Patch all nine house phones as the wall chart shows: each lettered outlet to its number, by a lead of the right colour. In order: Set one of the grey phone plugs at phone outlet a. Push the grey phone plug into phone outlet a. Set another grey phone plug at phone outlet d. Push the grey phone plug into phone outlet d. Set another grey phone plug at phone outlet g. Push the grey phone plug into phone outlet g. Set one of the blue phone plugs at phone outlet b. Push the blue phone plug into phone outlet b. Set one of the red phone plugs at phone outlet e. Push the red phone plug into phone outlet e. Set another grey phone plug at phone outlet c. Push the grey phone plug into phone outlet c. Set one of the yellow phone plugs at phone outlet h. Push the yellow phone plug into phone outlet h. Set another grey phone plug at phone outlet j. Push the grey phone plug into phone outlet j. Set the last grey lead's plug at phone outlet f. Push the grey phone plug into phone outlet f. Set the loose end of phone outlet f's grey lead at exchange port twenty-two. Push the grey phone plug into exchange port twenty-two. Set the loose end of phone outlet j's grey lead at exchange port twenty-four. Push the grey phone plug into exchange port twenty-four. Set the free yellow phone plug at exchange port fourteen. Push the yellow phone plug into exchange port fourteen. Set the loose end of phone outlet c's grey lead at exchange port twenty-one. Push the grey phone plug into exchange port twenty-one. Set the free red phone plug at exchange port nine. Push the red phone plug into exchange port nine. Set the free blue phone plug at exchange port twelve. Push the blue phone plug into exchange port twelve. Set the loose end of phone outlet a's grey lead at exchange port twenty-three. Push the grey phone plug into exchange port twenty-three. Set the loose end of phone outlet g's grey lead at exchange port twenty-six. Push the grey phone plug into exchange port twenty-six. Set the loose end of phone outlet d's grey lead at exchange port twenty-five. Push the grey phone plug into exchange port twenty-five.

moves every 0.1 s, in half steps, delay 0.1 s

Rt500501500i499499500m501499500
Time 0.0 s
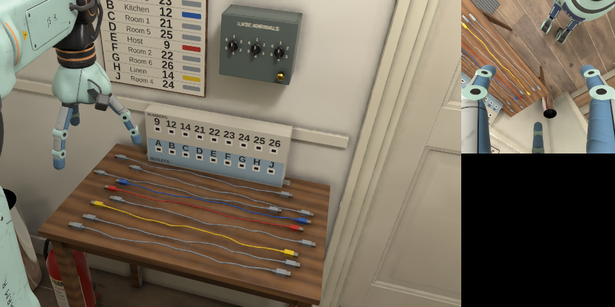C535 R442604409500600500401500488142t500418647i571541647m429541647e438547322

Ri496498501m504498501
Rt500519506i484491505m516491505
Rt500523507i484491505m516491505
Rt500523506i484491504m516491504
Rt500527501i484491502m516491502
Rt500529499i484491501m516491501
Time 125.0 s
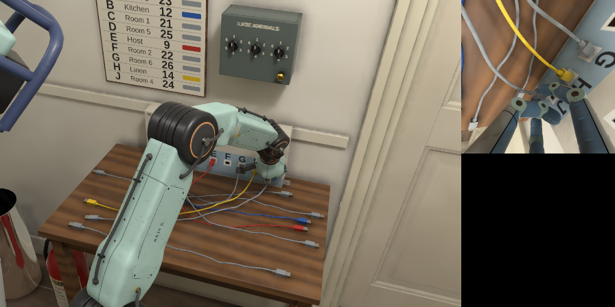C535 R542694501512588546520453586018t500525611i513503643m488503643e484601412

hold
R502500507501500499500
R502500513
R502500513500498497500
R504500514
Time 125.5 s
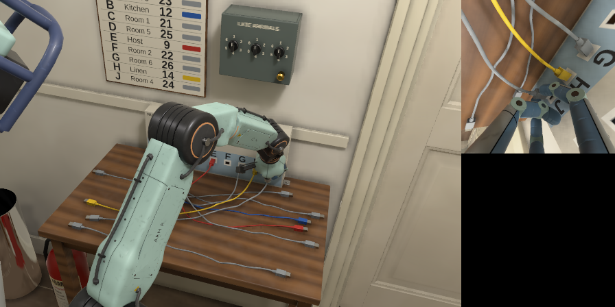C535 R542694502512588547520452585018t500525610i513503643m488503643e484602413

R504500514500500500500
R505500515
R503500508
R501502501
R500502500
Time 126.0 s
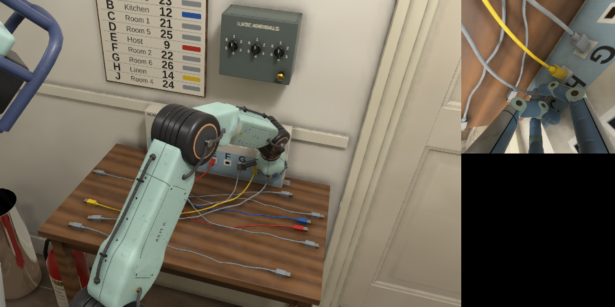C535 R543693505512588547519452586018t500525611i513501642m488501642e485603414

hold
hold
Rt500500497i506504499m494504499
Rt500500498
Ri506505499m494505499
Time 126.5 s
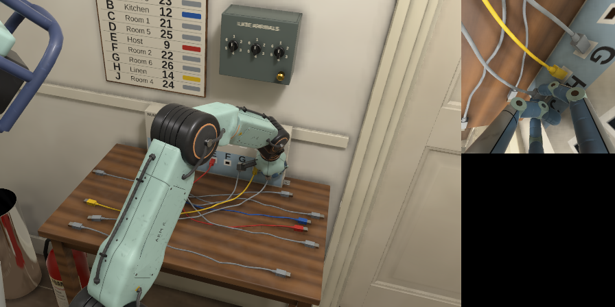C535 R543693505513588547519452585019t500525609i514502641m487501641e484603414

Ri506505499m494505499
Rt500500501i505506503m494506503
Rt500500502i500504504m499504504
Ri496501503m503502503
Rt500500502i497500503m503501503
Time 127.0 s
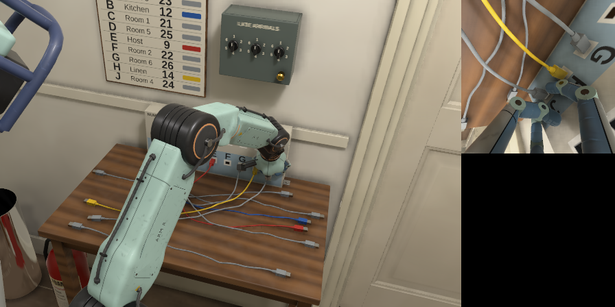C535 R543694505513588547519452585033t500525609i522510643m478509643e485603414

Ri500501503m501501503
hold
Ri500501501m500501501
hold
R498500496
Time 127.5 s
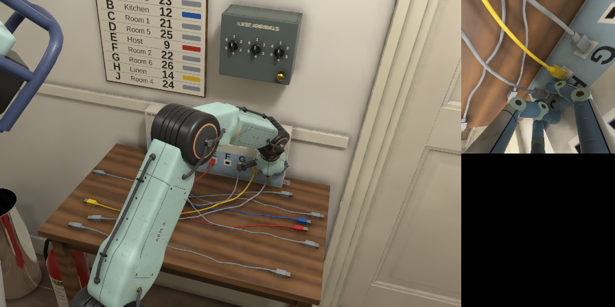C535 R543694505513588547519452585031t500525611i520511647m480511647e485603414

R492502479
R487502464
R490500472
hold
R499502499
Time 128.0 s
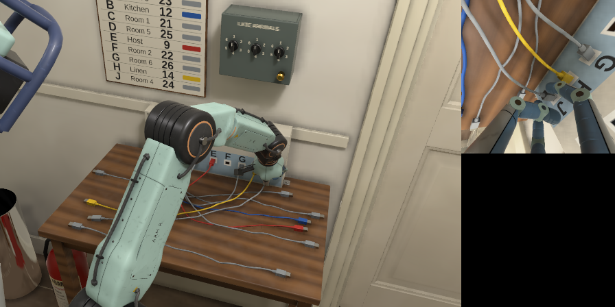C535 R541694500513587547519451585031t500526611i520511647m481511647e482600411

hold
R500500500i493496501m506496501
hold
Ri493496501m506496501
Ri493496499m507496499
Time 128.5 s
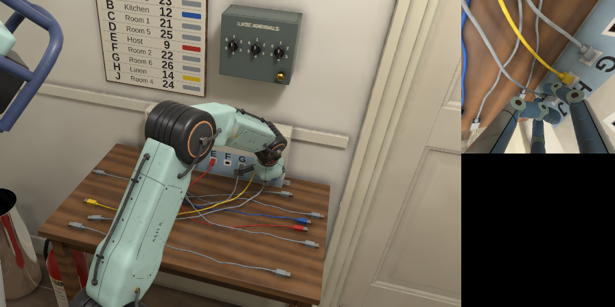C535 R541694500513588547519452585023t500526611i514508648m485508648e482600411

Rm506497499
Ri496498499m505498499
Ri494497498m507498498
Ri493496497m508498497
Ri491496496m509499497
Ri490496495m509500496
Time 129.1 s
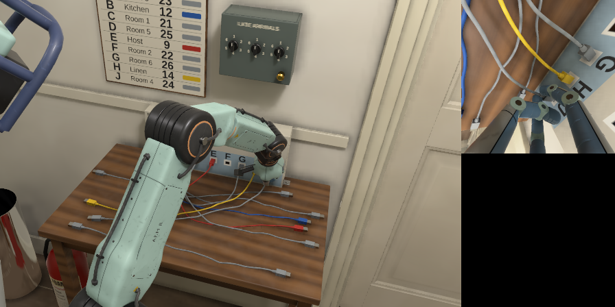C535 R541694500513588547519452585015t500525611i510505648m491504647e482600411

Ri490496494m509502495
Rt500500498i490497494m509503495
hold
hold
R504498501
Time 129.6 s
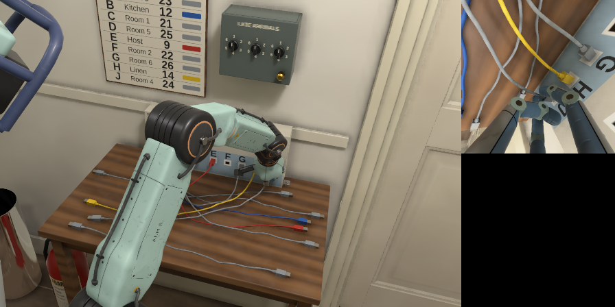C535 R541694500513588547519452585014t500525609i509505647m491504646e483600411

R507498504
R506498508
R505498512
R504500517t500500498i499504501m501503502
R502500515t500500497i498507502m503506502
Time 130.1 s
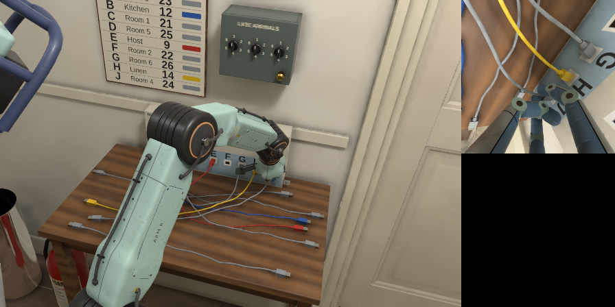C535 R542694501512588546519452586013t500525609i510501645m491501645e483601412

R505498512i496512503m505510502
R506496511i497512503m503512503
R502498513t500500501i498513503m501513504
R496500513i496512501m501514502
R499504513
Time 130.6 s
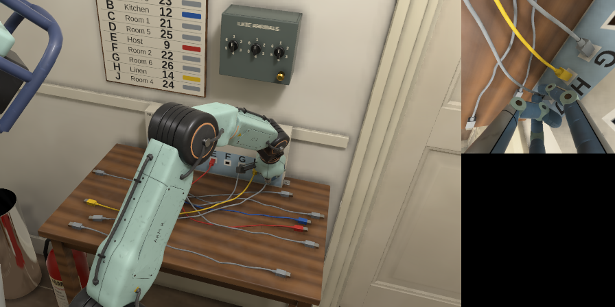C535 R542694502512588546519452586014t500525607i510502648m491502648e484602413

R503506511
R503504506t500500502i498504498m502505498
R501502501i499506499m503506498
R500500503t500500498i498508498m504507497
Ri496508498m506509498
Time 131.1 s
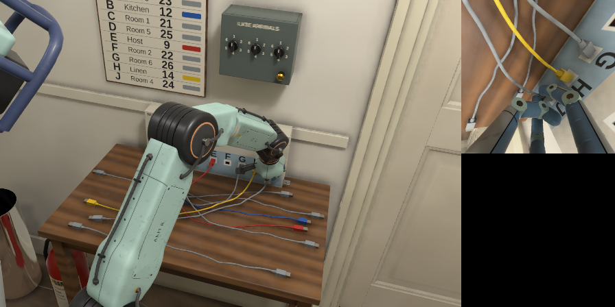C535 R542694501512588546519452586015t500525609i510504646m490504646e484601413

R500498503i495508499m507509499
Ri493507500m509508500
Rt500500501i507504499m493503499
Ri507503499m493503499
Rt500500502i507503499m493502499
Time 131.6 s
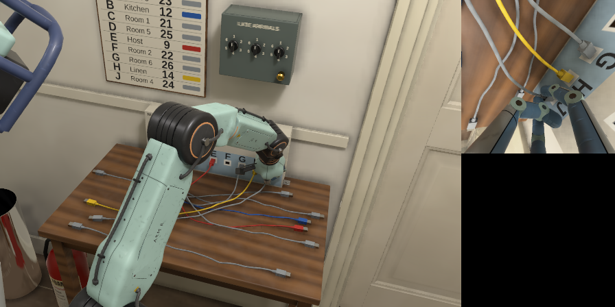C535 R542694501512588546519452586019t500525607i512507645m488506645e483601412

Rt500500502i507503499m493503499
Rt500500502i507504500m493505500
Rt500500502i504503501m495504501
Rt500500502i502502502m498503502
hold
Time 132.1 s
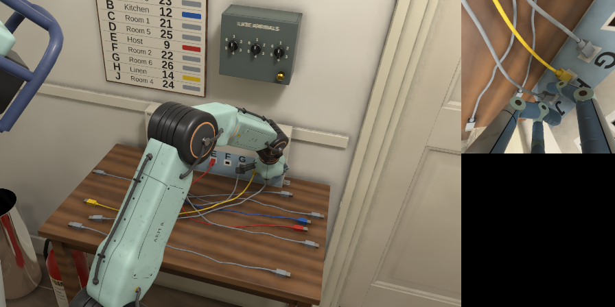C535 R542694502513588547519452585035t500526611i522513646m478512646e483601412

Rm500500501
hold
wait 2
R495482479500502500500
R488462457500508500500
R485450436500524500500
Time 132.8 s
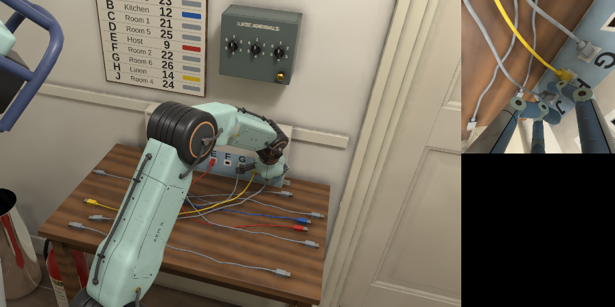C535 R541693500513588547519452585035t500526611i522513646m478512646e482600411

R483452423499538501500
R484464413499546501500
R488478411497550500500
R493492413497552503500
R497504417497554503500
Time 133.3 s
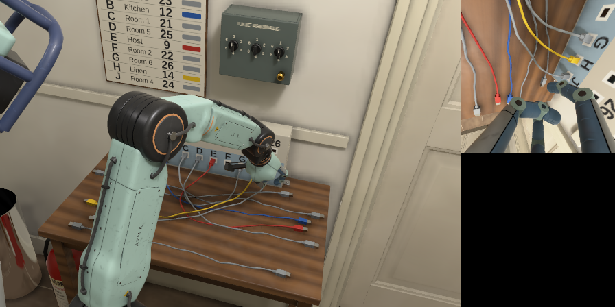C535 R538682479528587540547452574034t500525611i522513646m478512646e469588395

R500510422497554500500
R499512424497554500500
R500512425499552501500
R502512426499552501500
R503512425499554501500
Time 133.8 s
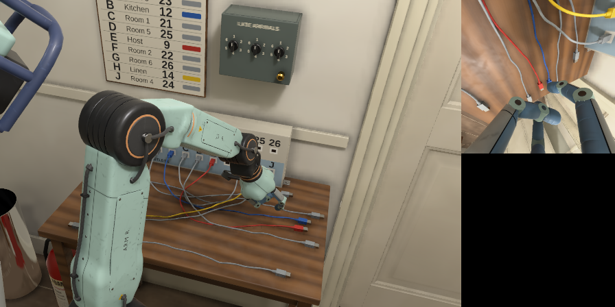C535 R537684457542588522578453542034t500526611i522513646m478512646e462584387

R503512422497554503500
R503514419499554501500
R506514416499552501500
R507518415499548501500
R510524417499544501500
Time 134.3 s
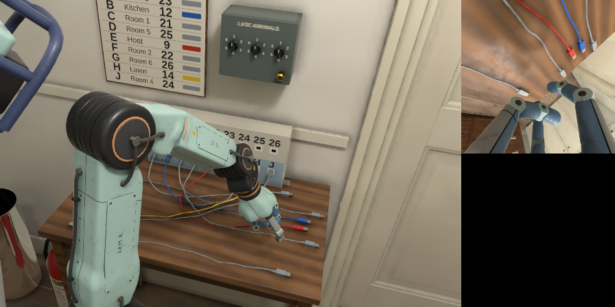C535 R538688435546589500589454499034t500526611i522513646m478512646e459583383

R513536447499534501500
R517542478497520500500
R512530495499510499500
hold
hold
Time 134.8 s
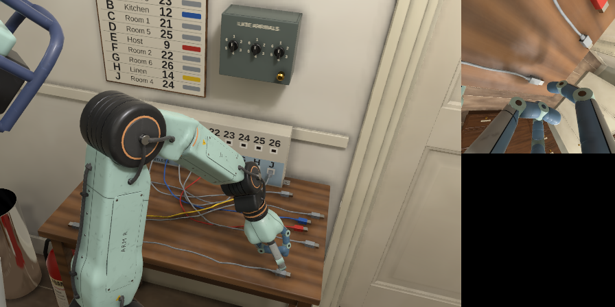C535 R541696422544589488586455476034t500526611i522513646m478512646e463584387

R500500500
R501506501
R501526501
R500544500500502500500
R500548500
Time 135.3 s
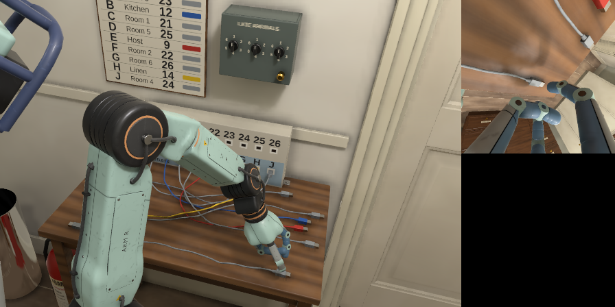C535 R542698422544589488586455476034t500526611i522513646m478512646e464585388

R500540500
R500524500
hold
hold
hold
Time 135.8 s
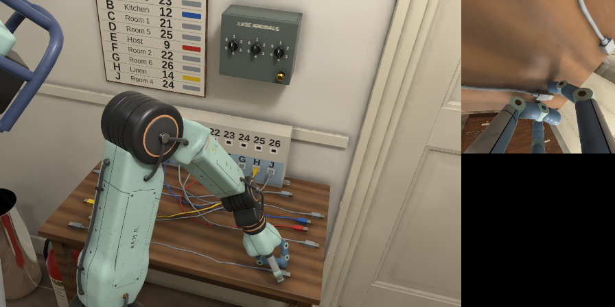C535 R542707422544589488586455475034t500526611i522513646m478512646e469587393

Ri493496501m507496501
Ri488493496m512493496
Ri486492493m514492493
Ri486492492m514492492
Ri486493492m514494492
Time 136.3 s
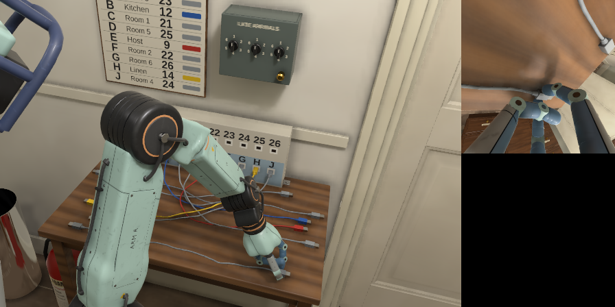C535 R542707422544589488586455475021t500526611i514507644m486507644e469587393

Ri485496492m515496492
Ri485498492m515498492
Rm515499492
hold
Rt500500499
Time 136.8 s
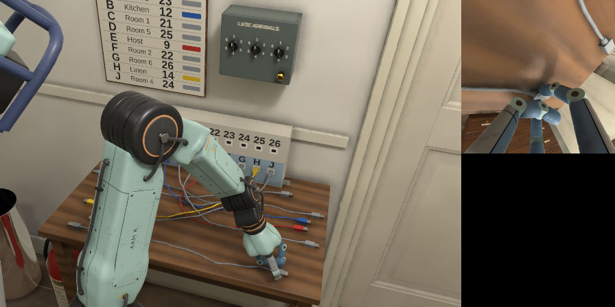C535 R542707422544589488586455475018t500525611i513503643m487503643e469587393

hold
hold
R496474504500496500500
R493446510500490500500
R486428522500480500500
R478422537500468500500
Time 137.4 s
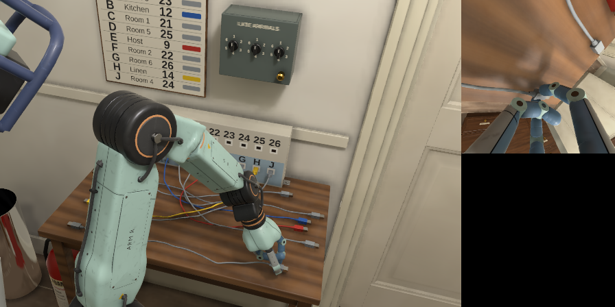C535 R541701423544589489586454478018t500525610i513503643m487503642e465585389

R468436560499458499500
R457458580499454499500
R454480590500450500500
R455494589501448501500
R458498586501448501500
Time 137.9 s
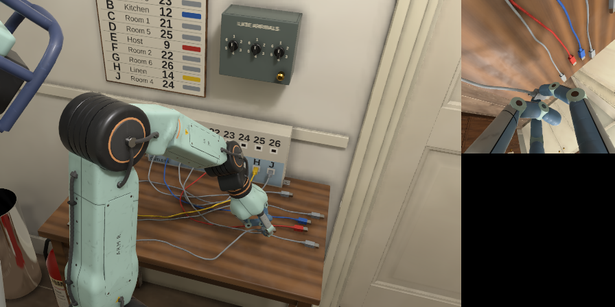C535 R531687441546589506588454513018t500526610i513503642m487503642e458582381

R460498583500450500500
R460500583503450500500
R463500583503448500500
R463498585503448500500
R462498587503448500500
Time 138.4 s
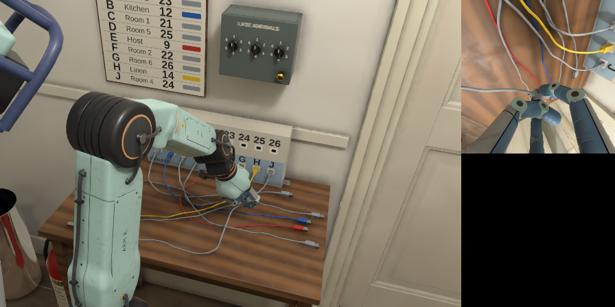C535 R520686464539588527572453552018t500525610i513503642m487503642e460583385

R461498591501448501500
R463500595501448501500
R463504601503452500500
R466508601503456500500
R476518592503462500500
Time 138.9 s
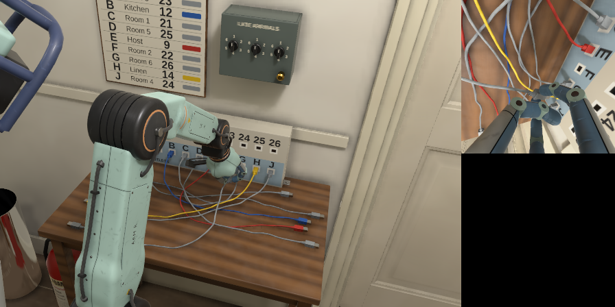C535 R510685490522588542540453578018t500526610i513503642m487503642e464587395

R489530578501472501500
R497538560501484501500
R505536542
R504522522503498500500
R502508507
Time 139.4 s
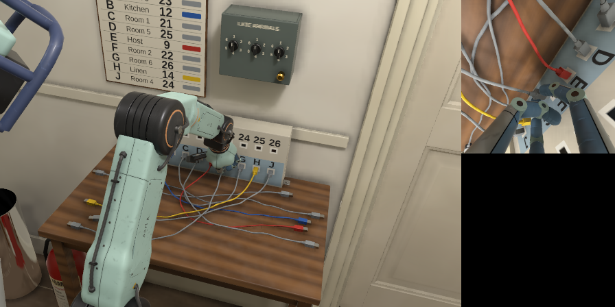C535 R507693509513588546522453585018t500525610i513503642m487503642e470595410

hold
R501500499500500500500
hold
hold
R502500507
R502500515500502500500
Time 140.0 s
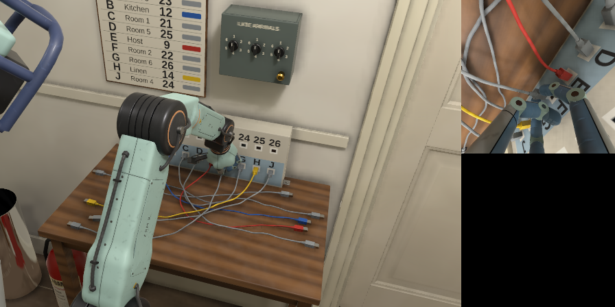C535 R507694510512588546521452585018t500526610i513503642m487503642e470596411

R502502515
R504500514
R504500514
R505502515
R502502510
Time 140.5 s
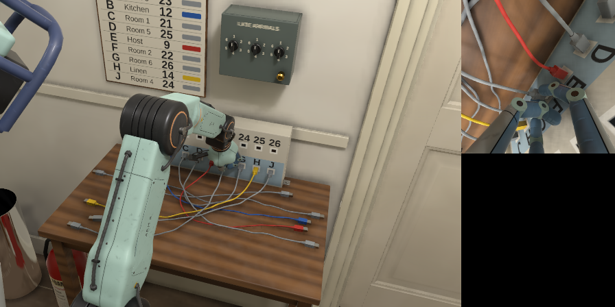C535 R508694514513588546522452585018t500526610i513501642m487501641e471598414

R501500501
R500500500
hold
hold
Rt500500501i504503499m496503499
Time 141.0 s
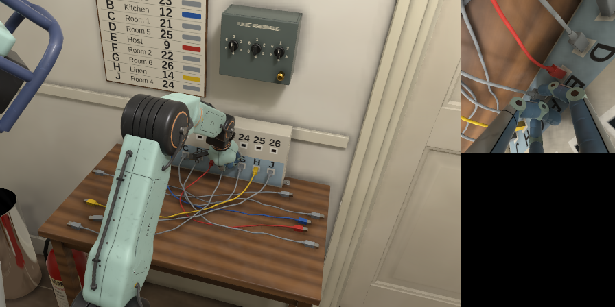C535 R508694514513588546522452585018t500526610i513501641m487501641e471598414

Rt500500499i506504499m494504499
Rt500500497i506505499m494505499
Ri506505499m494505499
Ri506506503m494506503
Ri501504504m499504504
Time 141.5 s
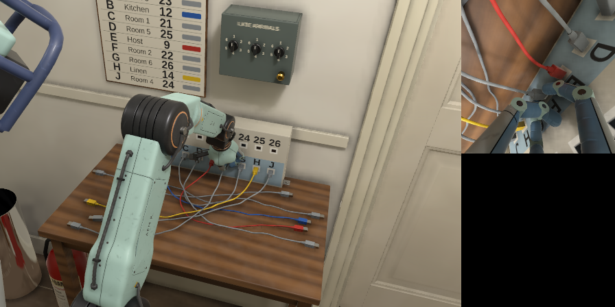C535 R508694515513588546522452585027t500526608i519506640m481506640e471598414

Ri497502503m503502503
Rt500500501i497501503m503501503
Ri499501503m501501503
Rt500500501
Rt500500502
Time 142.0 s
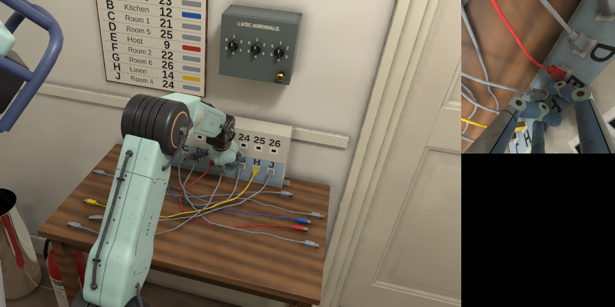C535 R508694515513588546522452585031t500526609i520511646m480511646e471598414

Rt500500502
R498500496t500500502
R495502476
R492504461
R494502471
R497502489500500500500
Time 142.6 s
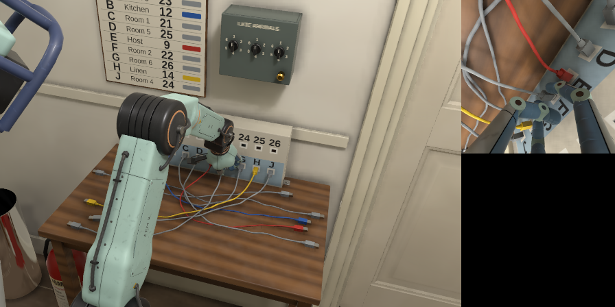C535 R507694509513588547522452585031t500526611i520511647m480511646e470596411

hold
hold
Ri493496501m507496501
hold
Ri493496501m507496501
Ri493496499m507496499
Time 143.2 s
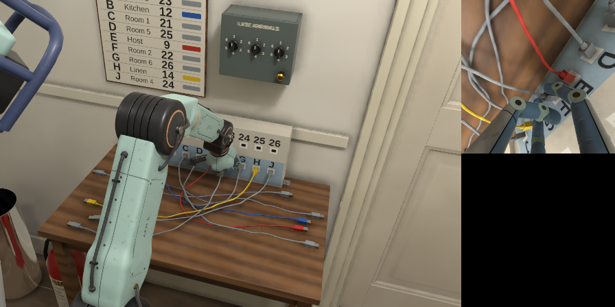C535 R506694509513588547522452585023t500526611i515508648m486508648e470595410

hold
Ri493497497m507497497
Ri492497497m508497497
Ri490497496m509498496
Ri490498496m509498496
Ri489499495m510499496
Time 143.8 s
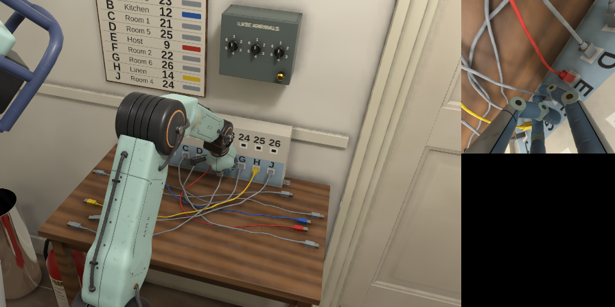C535 R506694509513588547522452585015t500526611i509504647m491504647e470595410

Rt500500498
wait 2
R500498503
R500496506
R502496510
R502498513
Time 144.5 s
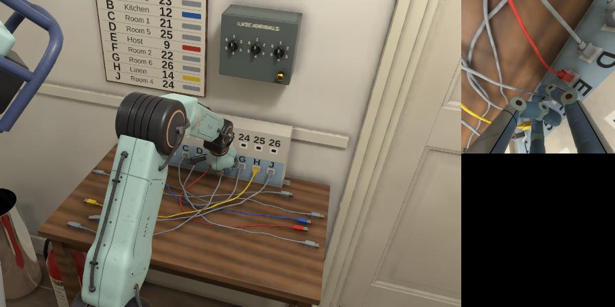C535 R506694509513588546522452585014t500526609i509503647m491502647e470596410

R504500514i499504500m501504500
R505500515t500500498i499508501m501509500
R501498514i498513502m502513501
R499498513i499514502m500514502
R505498512i501514503m499514503
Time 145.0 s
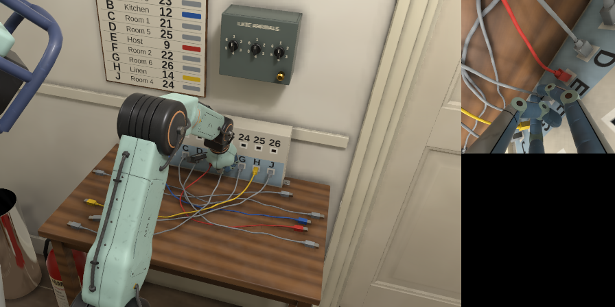C535 R506694511513588546522452585014t500526607i509502646m490502646e470597412

R510500509i500514502m501514503
R508502510
R503504511
R500502508
R500500503
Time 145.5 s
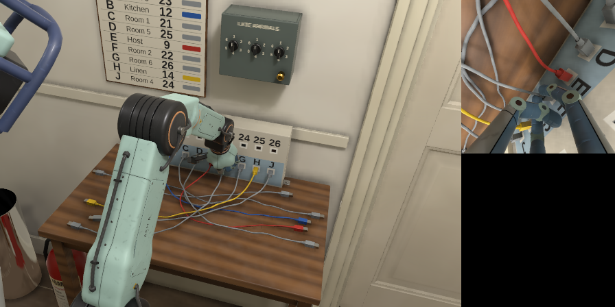C535 R507694511513588546522452585015t500526607i510504646m490504646e470597412

R500498503
hold
hold
Ri507504500m493504500
hold
Ri507504499m494504499
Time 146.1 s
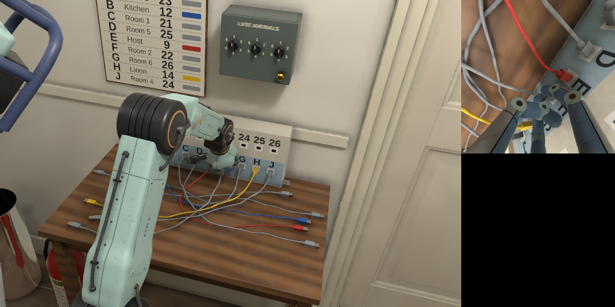C535 R507694510513588546522452585021t500526607i513508647m487507647e470596411

Rt500500501i506504499m494505499
Ri506503500m493505500
Rt500500502i504502501m495502501
Rt500500502i501500500
Rt500500503m500499500
